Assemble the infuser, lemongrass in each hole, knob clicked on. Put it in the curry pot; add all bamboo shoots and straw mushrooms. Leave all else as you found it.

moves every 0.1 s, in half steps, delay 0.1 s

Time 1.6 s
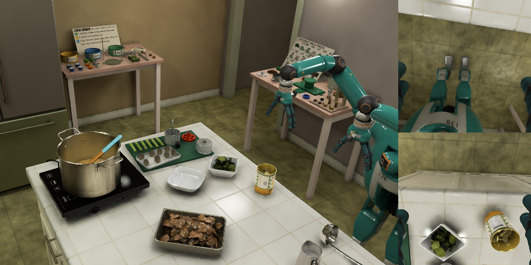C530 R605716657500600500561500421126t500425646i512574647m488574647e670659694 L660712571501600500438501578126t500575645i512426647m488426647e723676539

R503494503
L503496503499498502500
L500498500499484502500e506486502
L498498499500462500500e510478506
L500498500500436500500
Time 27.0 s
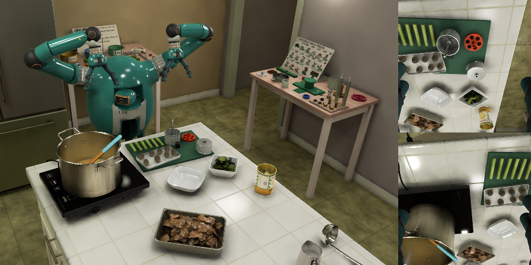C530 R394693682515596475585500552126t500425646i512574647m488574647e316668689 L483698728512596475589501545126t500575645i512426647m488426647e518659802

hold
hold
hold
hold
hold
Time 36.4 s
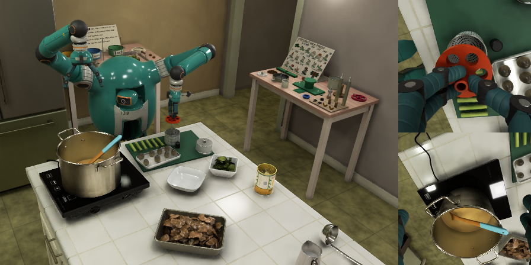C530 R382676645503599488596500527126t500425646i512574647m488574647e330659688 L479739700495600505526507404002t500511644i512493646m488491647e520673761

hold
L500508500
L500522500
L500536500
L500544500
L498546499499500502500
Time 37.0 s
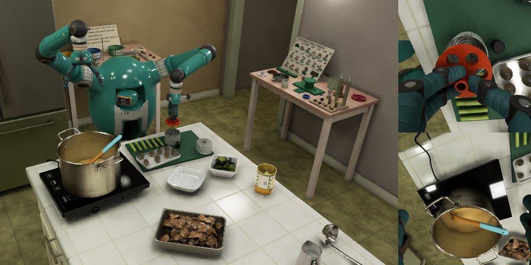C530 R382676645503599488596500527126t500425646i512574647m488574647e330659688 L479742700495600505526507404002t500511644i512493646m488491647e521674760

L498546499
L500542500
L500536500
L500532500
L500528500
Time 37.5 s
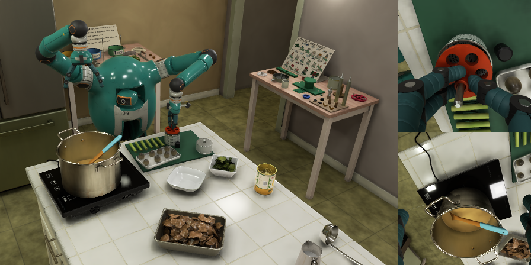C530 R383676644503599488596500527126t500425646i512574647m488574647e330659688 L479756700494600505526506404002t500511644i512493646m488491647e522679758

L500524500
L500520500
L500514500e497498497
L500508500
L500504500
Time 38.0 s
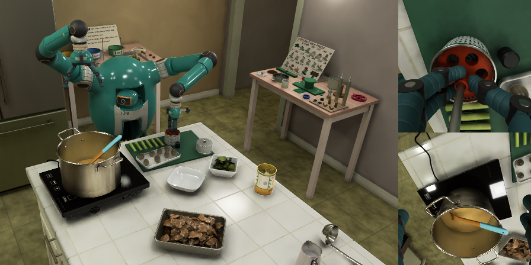C530 R383676644503599488596500527126t500425646i512574647m488574647e330659688 L479762700494600505526506404002t500511644i512493646m488491647e522682757

hold
L500500500
hold
hold
hold
Lt500493497i500504498m500507497
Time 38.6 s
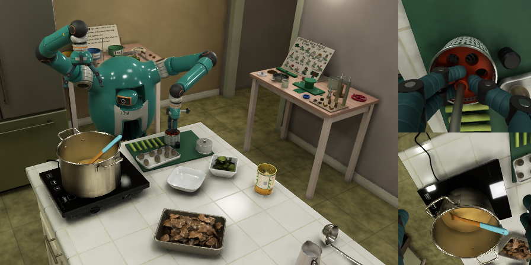C530 R382676645503599488596500527126t500425646i512574647m488574647e330659688 L479762700494600505526506404002t500511644i512493646m488491647e522682757

Lt500501500i500501500m500501500
Lt500502500i500498500m500498500
Lt500502500i500497500m500497500
Lt500503500i500496500m500496500
Lt500507500i500490500m500492500
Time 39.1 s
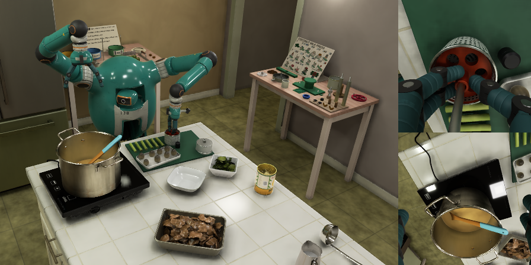C530 R383676645503599488596500527126t500425646i512574647m488574647e330659688 L479762700494600505526506404007t500514645i512491646m488488647e522682757

Lt500506500i500489500m500492499
Li500491500
Li500496501m500498500
Lt500501501i500499501
L500496500
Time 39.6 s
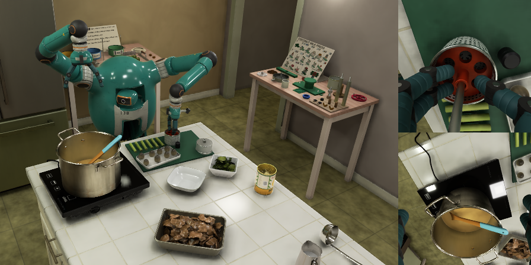C530 R382676644503599488596500527126t500425646i512574647m488574647e330659688 L479762700494600505526506404022t500520645i512480646m488480646e522682757

L500490500i500501500
L500476500
L500458500
L500444500
L500434500
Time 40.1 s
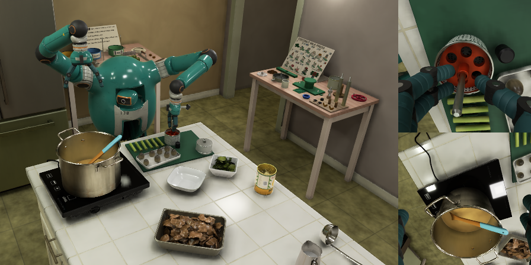C530 R383676644503599488596500527126t500425646i512574647m488574647e330659688 L479757700494600505526506404023t500520646i512481647m488481647e522679758

L500440500
L500458500
L500476500
L500490500
hold
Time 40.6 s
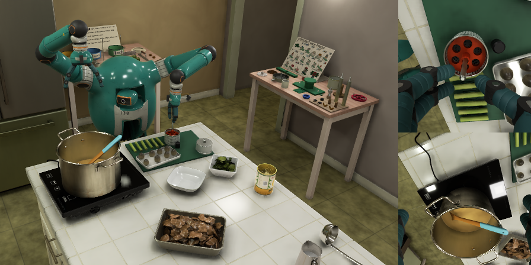C530 R382676644503599488596500527126t500425646i512574647m488574647e330659688 L479743700494600505526506404023t500520646i512481647m488481647e521675761

hold
L498492499t500497499i500501499m500501499
L495482496500504500500t500492497i500505498m500505498
L482480490501512498500t500497499i500501500m500502500
L469484481501520498500t500494498i500505499m500505499
L457494474501528498500t500490496i500508497m500508497
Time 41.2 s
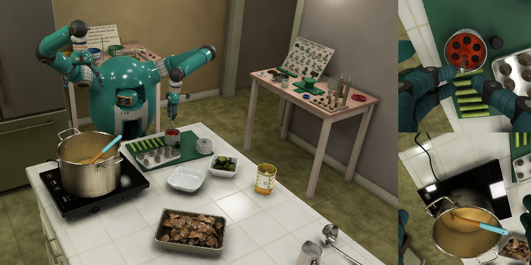C530 R383676645503599488596500527126t500425646i512574647m488574647e330659688 L477740699495600505522506403015t500515644i512484645m488483645e519674759

L451502468503534497500t500500501i500500501m500501500e461496451
L449508467503534497500t500505503m500497502
L446508467501534498500
L446506467501536498500
L448508469501536498500t500502500
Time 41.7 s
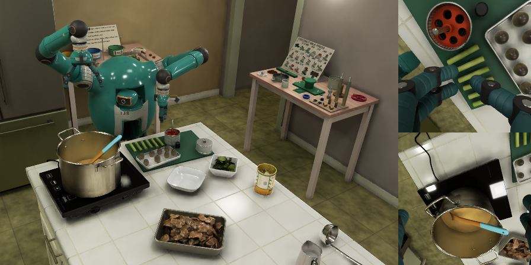C530 R382676644503599488596500527126t500425646i512574647m488574647e330659688 L464741691499600508492508401014t500516645i512484646m488484646e509674746

L448508469501534498500
L448508469501534498500
L448510469501534498500
L449514470500534497500
L457524474500534497500
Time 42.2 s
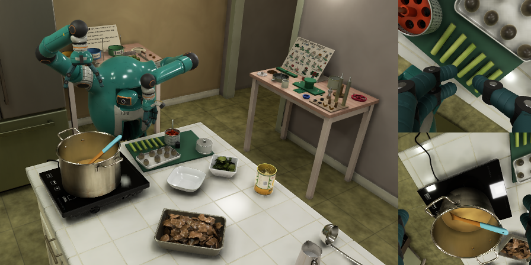C530 R382676644503599488596500527126t500425646i512574647m488574647e330659688 L451742683503599510462511408017t500518645i512484647m488484647e495678733

L464534477501536498500
L469544481501536498500
L472552484501534498500
L475554484501534498500
L475554484501534498500
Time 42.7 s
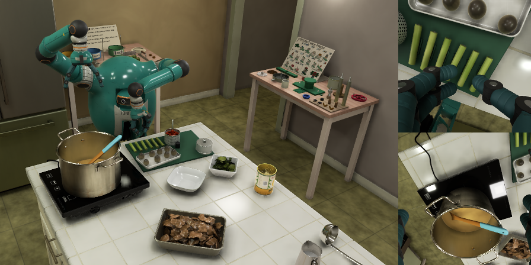C530 R383676644503599488596500527126t500425646i512574647m488574647e330659688 L439753676509599510432513428017t500518645i512484647m488484647e484685725

L475550484501534498500
L475546486500530497500
L482536490498522499500
L490522494500514500500
L497510497
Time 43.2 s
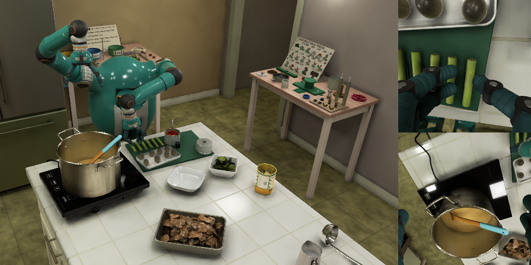C530 R382676644503599488596500527126t500425646i512574647m488574647e330659688 L433766672514599508414516451017t500518645i512484647m488484647e477694720

L500502500500502500500
L500500500
hold
hold
L499506502
L499512502
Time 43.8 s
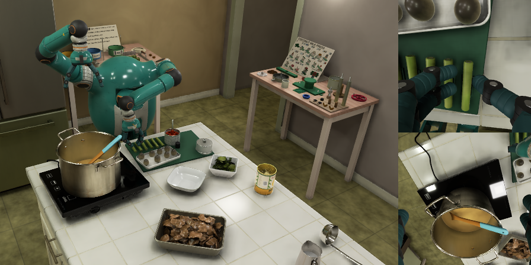C530 R382676644503599488596500527126t500425646i512574647m488574647e330659688 L432767672514599507413516454017t500518645i512484647m488484647e476695719

L499518504
L499522504
L500524503e500504500
L499520502
L499516502
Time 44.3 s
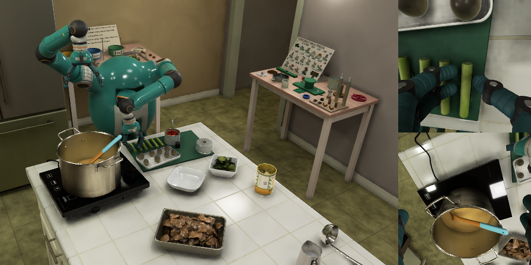C530 R382676644503599488596500527126t500425646i512574647m488574647e330659688 L432772672514599507413516454017t500518645i512484647m488484647e476697719

L500514500
L500512500
L500508500
hold
hold
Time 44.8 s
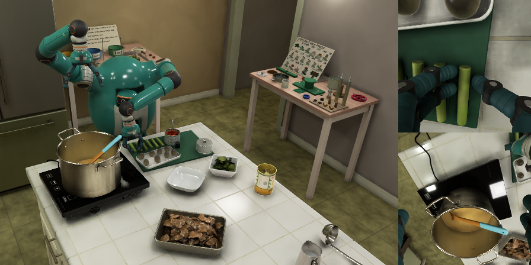C530 R382676645503599488596500527126t500425646i512574647m488574647e330659688 L432775672514599507413515454016t500517645i512484647m488484647e476698719

Lt500498501i500504500m500505500
L503506500500500500500t500497501i500505500
Lt500497501i500505500m500506500
Lt500496501i500505500m500506500
Lt500499499i500502499m500502499
Lt500494497i500505498m500506497
Lt500490495i500508496m500509495
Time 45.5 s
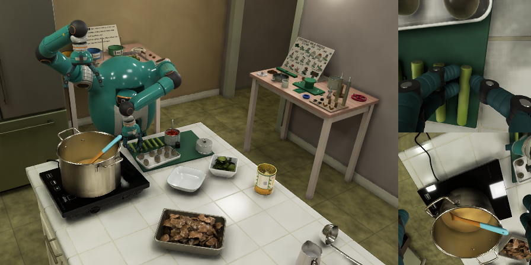C530 R382676645503599488596500527126t500425646i512574647m488574647e330659688 L432775672513599507413515453009t500514646i512488647m488488648e476698719

Lt500488495i500509496m500510495
L502504501m500510496
hold
L502502501m500510496
L502496501
L502488501
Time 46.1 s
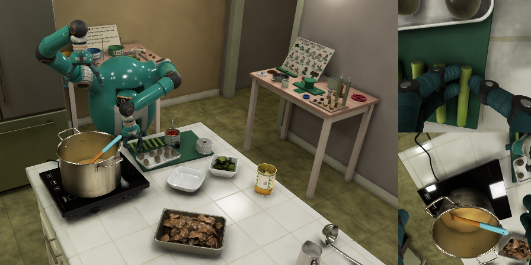C530 R382676645503599488596500527126t500425646i512574647m488574647e330659688 L432776672513599507413515454007t500512644i512489646m488488646e476698719

L503474503496504502500
L506466505492508503500
L513460509485514508500
L520458514478518510500
L524458518475522510500
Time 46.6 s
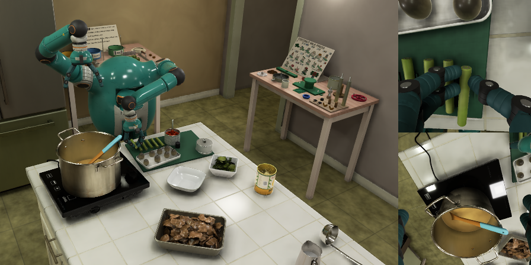C530 R382676645503599488596500527126t500425646i512574647m488574647e330659688 L434768673511599500410509458006t500512644i512489646m488489646e482692722

L524460518474524512500
L523460517476524513500
L524460518476522513500
L525460516474522512500
L525462516474524512500
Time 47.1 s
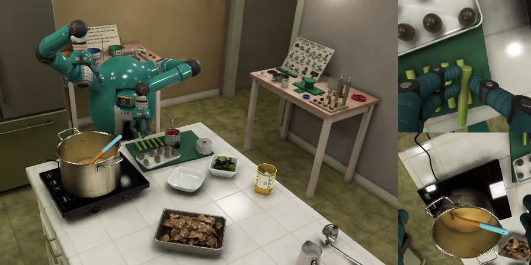C530 R382676644503599488596500527126t500425646i512574647m488574647e330659688 L440757678496597474403491479006t500512644i512489646m488489646e502685734

L525462516473524514500
L525462516473522514500
L525460516474522512500e558500568
L525462516474524512500e552504571
L524460515474524512500
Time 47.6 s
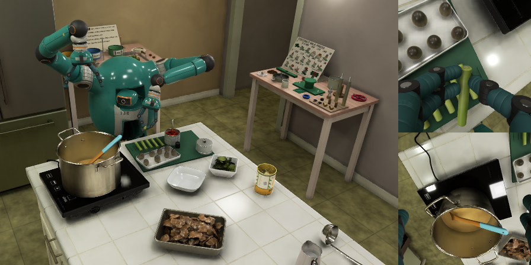C530 R383676644503599488596500527126t500425646i512574647m488574647e330660688 L446746682477585453403477505006t500512644i512489646m488489646e520684752

L525462516474524512500
L525470516476524513500
L525474516474524515500
L528482516473524514500
L530490517474524512500
